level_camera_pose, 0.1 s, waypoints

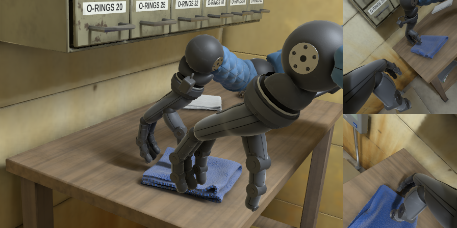R 6 345 803, 19 98 -9, -89 21 41, 53, tips 17 12 123, 27 81 125, 6 82 125, -16 82 121. L 83 263 511, 0 100 0, 77 0 -64, 70, tips 17 -3 123, 27 -90 125, 6 -90 125, -16 -90 121. Camera 1222, 2 31 95, 100 -5 0
R502586451519598491411521541053t500500500i500500500m500500500r500500500 L521566378500600500577500436070t500500500i500500500m500500500r500500500

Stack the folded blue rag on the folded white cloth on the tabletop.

R501590450519598491411521541053i501500500 L521566378500600500578500438070
